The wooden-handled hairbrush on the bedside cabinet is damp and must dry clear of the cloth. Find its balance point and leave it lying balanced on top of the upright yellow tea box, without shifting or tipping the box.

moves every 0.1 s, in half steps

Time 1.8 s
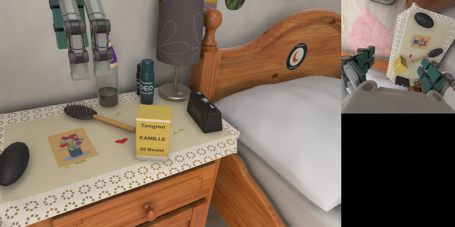C532 R471534337500600500453500588120e425411248

R500496497500500500486
R498502509500506500500
R495512527500514500473
R492524546500522500500
R490530557500526500481
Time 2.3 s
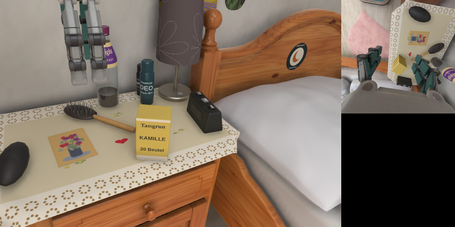C532 R470539345500600500465500594090e426415253

R489534565500528500500
R489536570501530498482
R489538570503532500500
R489540570503532500483
R489542570500534500500
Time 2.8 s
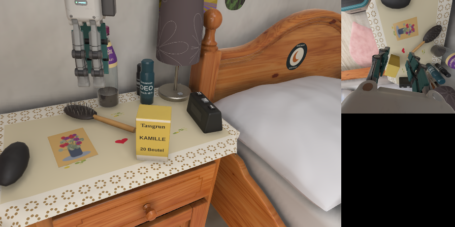C532 R468550365500600500494500600051e428428268

R488544569500534500491
R489544567503532500500
R490546566503532500500
R490550563503532500500
R490554560501530498500
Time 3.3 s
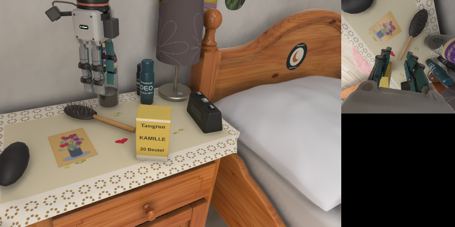C532 R465565385500600500526500597046e429447283

R492554552500526500500
R493550542502522501500
R495540530503516500500
R494528519
R496516510
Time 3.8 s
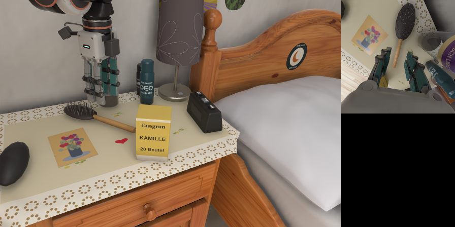C532 R463577394500600500540500592046e429464291

hold
hold
hold
R500496497500502500500
R500502497
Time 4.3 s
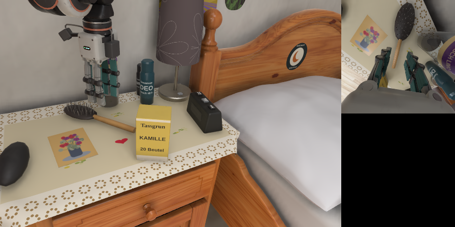C532 R463578395500600500541500591046e429465291

R500522497
R500542497
R500556497
R500558497
R498546499
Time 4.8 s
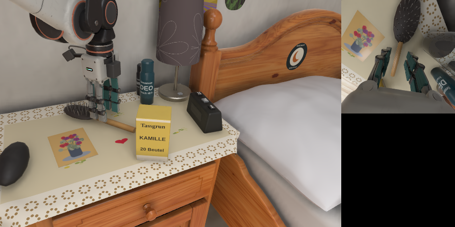C532 R463592394500600500541500591046e430474293

R498532499
R498520496
R500512497500500500466
hold
R498498499
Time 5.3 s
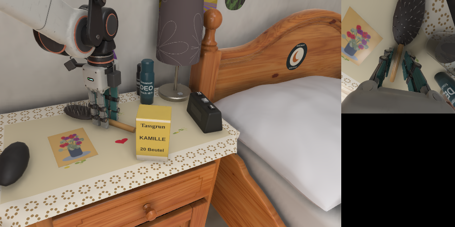C532 R463597394500600500541500591021e430479294

hold
hold
hold
R500496497500500500496
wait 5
R500494497
hold
hold
hold
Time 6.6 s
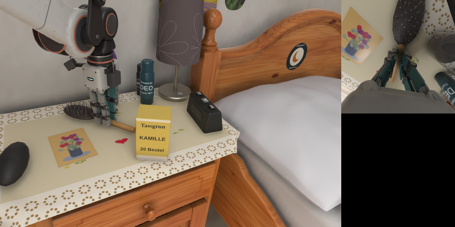C532 R463596394500600499541501591015e430478294

R501474498
R504452501
R513432501503496500500
R525418498503494500500
R541410493500492500500
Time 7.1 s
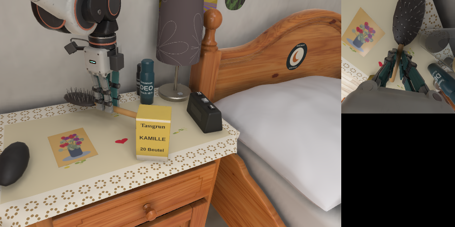C532 R466583395500600500538500592015e431469292

R552412489500488500500
R564420481500484500500
R572428475500484500500
R580440469500484500500
R584450462500484500500
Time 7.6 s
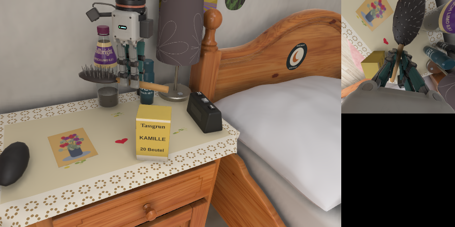C532 R485563390500600500525500597015e438460286

R586462456500484500500
R586470450501484498500
R584482443501484498500
R578492435500484500500
R562500435500486500500
